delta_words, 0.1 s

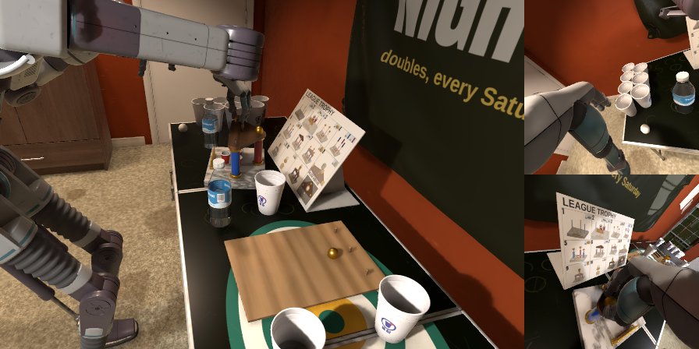R -70 444 1153, 2 100 0, 73 -1 -68, 17, tips 22 39 153, 34 75 155, 9 77 155. L -417 340 1365, 1 100 2, -69 3 -72, 119, tips 21 14 152, 30 -130 154, 6 -130 154. Base. Camera 624, 2 52 86, 100 -5 0

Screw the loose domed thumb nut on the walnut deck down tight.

R right 0 tipnear 1 cw 1 open 1t500499500i500501500m500501500 L right 0 tipaway 0 B500500500
